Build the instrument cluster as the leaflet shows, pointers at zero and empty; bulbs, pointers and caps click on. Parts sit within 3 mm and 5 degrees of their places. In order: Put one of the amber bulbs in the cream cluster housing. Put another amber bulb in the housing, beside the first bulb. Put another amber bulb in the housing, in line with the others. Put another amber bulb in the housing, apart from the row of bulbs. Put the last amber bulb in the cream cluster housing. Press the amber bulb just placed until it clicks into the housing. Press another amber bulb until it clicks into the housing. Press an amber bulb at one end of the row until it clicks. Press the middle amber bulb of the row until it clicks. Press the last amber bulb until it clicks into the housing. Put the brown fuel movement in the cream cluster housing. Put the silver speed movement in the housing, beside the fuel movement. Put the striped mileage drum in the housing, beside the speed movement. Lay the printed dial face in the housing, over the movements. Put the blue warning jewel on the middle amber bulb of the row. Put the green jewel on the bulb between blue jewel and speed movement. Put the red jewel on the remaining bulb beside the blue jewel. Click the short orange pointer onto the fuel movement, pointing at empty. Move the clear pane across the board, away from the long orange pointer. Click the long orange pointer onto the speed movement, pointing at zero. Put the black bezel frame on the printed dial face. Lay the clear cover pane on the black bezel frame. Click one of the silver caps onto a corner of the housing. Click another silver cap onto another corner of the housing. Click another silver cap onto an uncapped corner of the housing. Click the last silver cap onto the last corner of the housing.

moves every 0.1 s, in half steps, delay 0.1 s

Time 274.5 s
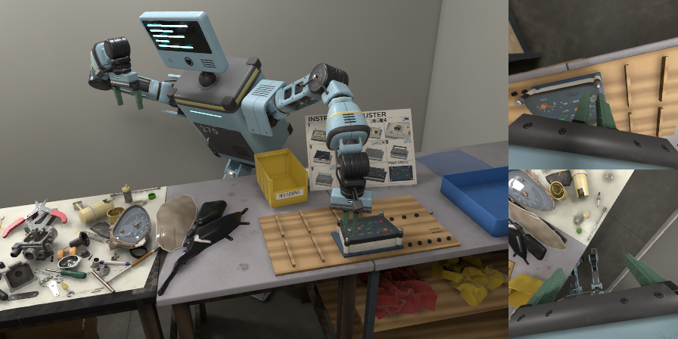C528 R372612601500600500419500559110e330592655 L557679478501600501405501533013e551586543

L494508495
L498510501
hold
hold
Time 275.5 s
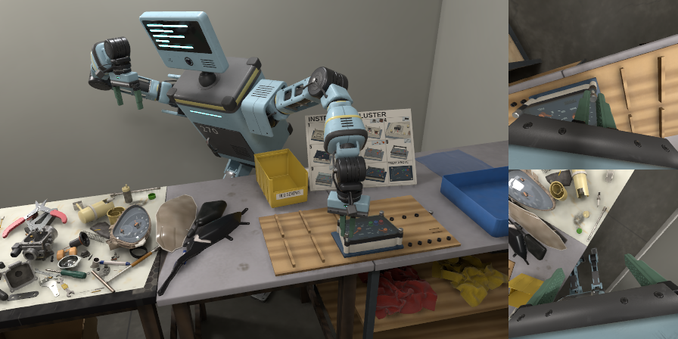C528 R372612601500600500419500559110e330592655 L556681476501600501407501536013e551588542

L500508500
L500508500
L500508500
hold
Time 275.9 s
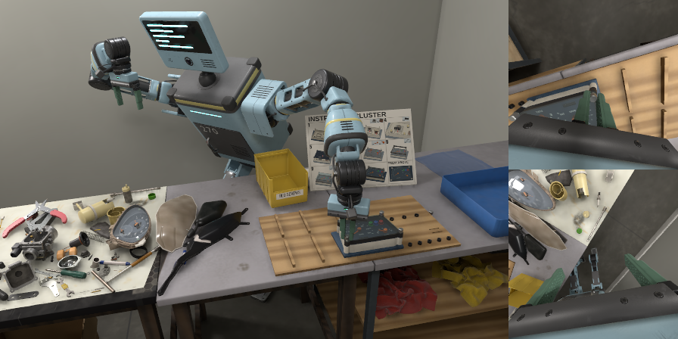C528 R372612601500600500419500559110e330592655 L556683476501600501407501536013e551588542

hold
L500500500
hold
L500502500
L500508500
L500512500
L500516500
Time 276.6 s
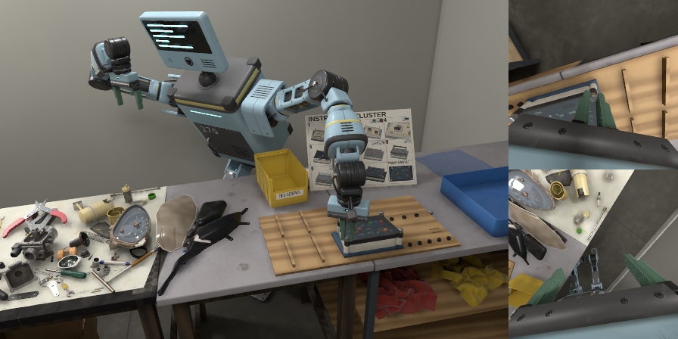C528 R372612601500600500419500559110e330592655 L556684476501600501407501536013e551589541

L500518500
L500512500
L500506500
L500500500
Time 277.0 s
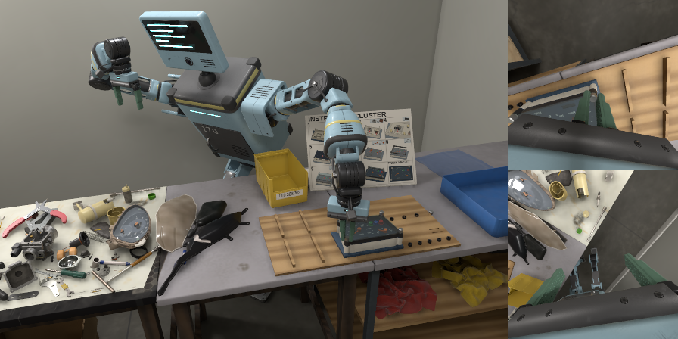C528 R372612601500600500419500559110e330592655 L556684476501600501407501536013e551589541

L500496500
hold
hold
L500496500500500500510
L500496500500500500507
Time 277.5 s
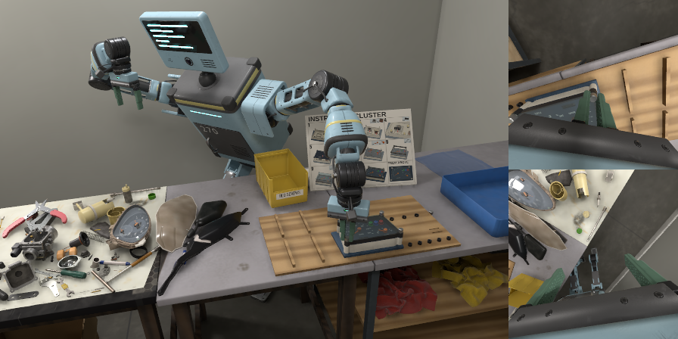C528 R372612601500600500419500559110e330592655 L556684476501600501407501536013e551589541

L500496500
hold
L500494500
L501482502
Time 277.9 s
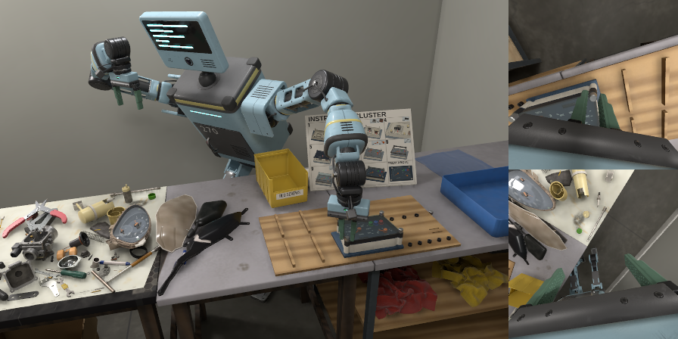C528 R372612601500600500419500559110e330592655 L556683476501600501407501536020e551589542

L511476507500504500500
L524478516500508500500
L544486526500516500500
L564494539500524500500
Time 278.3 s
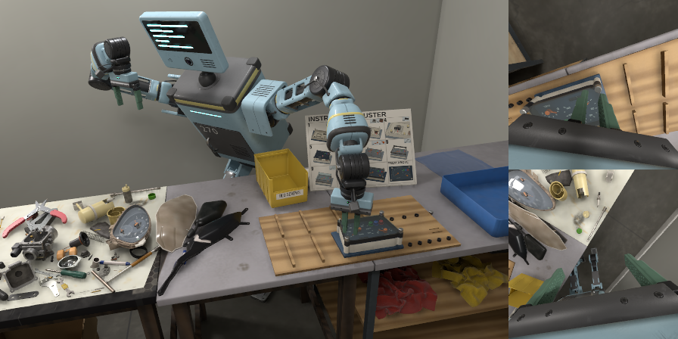C528 R372612601500600500419500559110e330592655 L560678479501600501408501540020e553586544

L580500549501528502500
L588500555500530500500
L590500556500532500500
L592500555502532499500
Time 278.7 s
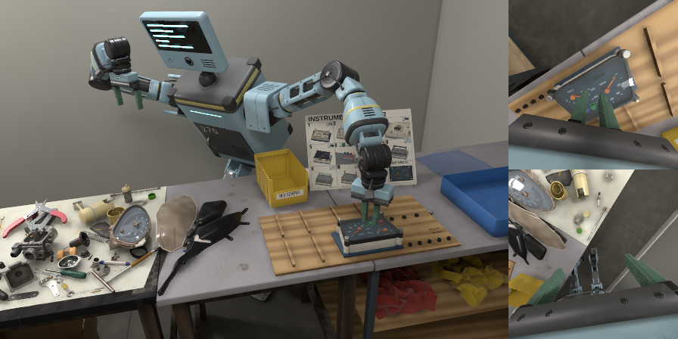C528 R372612601500600500419500559110e330592655 L581678491501600500421501562020e564586556

L592502555502532499500
L592500555500532500500
L592500555500532500500
L593500557500534500500
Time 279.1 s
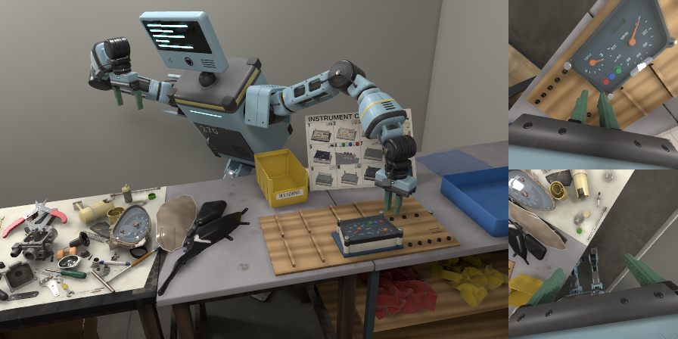C528 R372612601500600500419500559110e330592655 L599678502501600500436500577020e570587563

L591500558500534500500
L590500556499532498500
L592500555499532498500
L592502555500532500500
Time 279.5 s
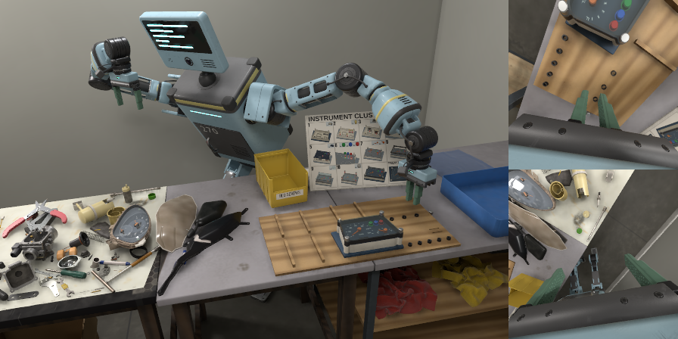C528 R372612601500600500419500559110e330592655 L620678515501600499457501590020e577592571

L585514553502532499500
L577532547501528498500
L562550538499522498500
L541566523500514500500
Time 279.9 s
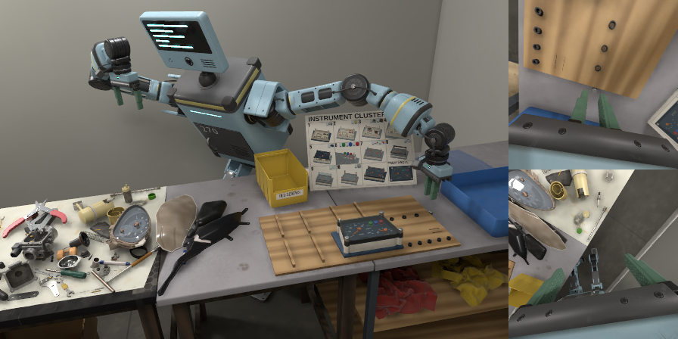C528 R372612601500600500419500559110e330592655 L639685527501600499480501598020e583605574

L522562512500508500500
L509544501
L502524499
L500510500501500498500
